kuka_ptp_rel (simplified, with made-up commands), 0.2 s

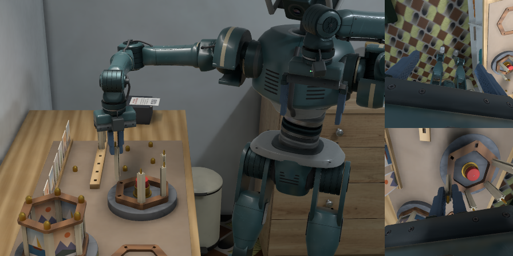R joints 50 82 -47 106 -94 95 -21, 388 -440 189, 0 0 -100, -68 74 0, 14. L joints 132 21 -112 73 -51 97 -133, 486 113 439, 0 0 -100, 0 -100 0, 110. Torso joints 476. Base. Camera 1663 298 934, -84 -33 -42, -38 93 2

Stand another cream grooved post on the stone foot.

R: PTP_REL {A1 0.58, A2 -5.26, A3 -0.74, A4 -2.23, A5 -3.18, A6 1.15, A7 -7.32}
R: GRIP(9.8)
